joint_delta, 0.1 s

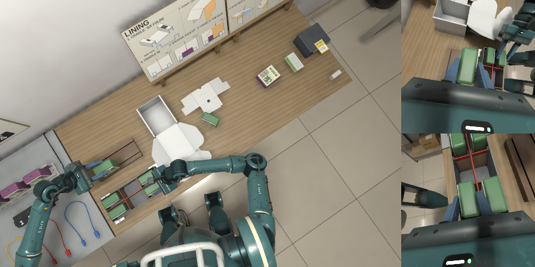R joints 50 23 -72 110 -104 63 -30, 321 95 101, -18 67 -72, 97 25 -1, 37. L joints 72 73 -69 107 -63 65 -48, 454 240 235, 17 -66 -73, -97 -26 1, 37. Torso joints 413. Base. Camera 324 -120 1267, 14 -4 -99, -31 -95 0

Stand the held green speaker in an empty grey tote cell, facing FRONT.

R498502499502499498500463 L500501501501501500500464 B500500500
